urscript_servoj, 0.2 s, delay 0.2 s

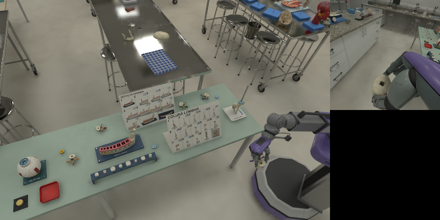R joints -50 109 194 30 -73 1, 426 643 402, -41 25 -87, 52 86 0, 24, tips 16 14 122, 16 73 123, 7 33 70, -8 28 64, -17 31 56. Torso joints 606. Base. Camera 556 1344 1390, 36 -54 -76, -81 -59 3
servoj([-0.8683, 1.8950, 0.194, 0.5250, -1.2807, 0.0214])
rq_move(190)
set_thumb([0.016, 0.014, 0.122])
set_index([0.016, 0.073, 0.123])
set_middle([0.007, 0.033, 0.070])
set_ring([-0.008, 0.028, 0.064])
set_little([-0.017, 0.031, 0.056])
set_torso([0.606])
set_base([0.000, 0.000, 0.0000])

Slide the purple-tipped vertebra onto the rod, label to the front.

servoj([-0.8679, 1.8956, 0.194, 0.5251, -1.2817, 0.0213])
rq_move(231)
set_thumb([0.017, 0.038, 0.117])
set_index([0.018, 0.050, 0.118])
set_middle([0.007, 0.032, 0.070])
set_ring([-0.008, 0.028, 0.063])
set_little([-0.016, 0.031, 0.057])
set_base([-0.031, -0.049, -0.0002])
